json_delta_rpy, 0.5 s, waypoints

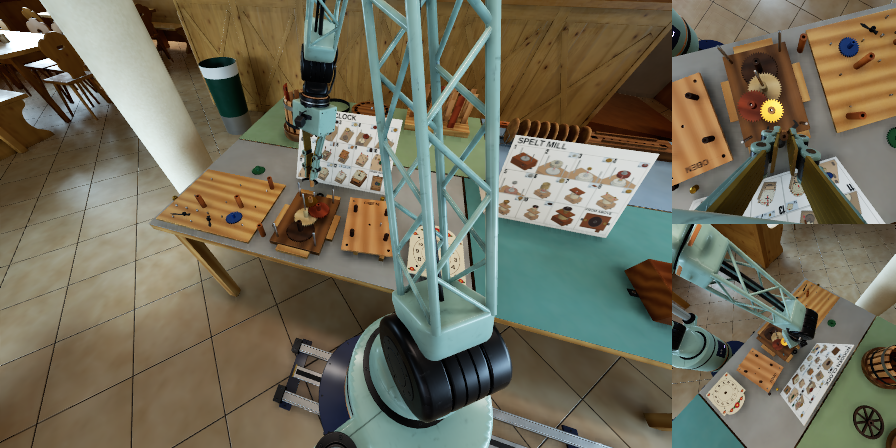R 693 -91 140, -6 17 -98, 94 35 1, 14. Base. Head -30 50. Camera 47 172 671, 55 -32 -77, -50 -87 0

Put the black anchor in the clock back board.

{"arm": {"position": {"x": -19.1, "y": 1.8, "z": -6.1}, "rotation": {"roll": 0.0, "pitch": 0.0, "yaw": 1.8}, "grip": 0.05}}
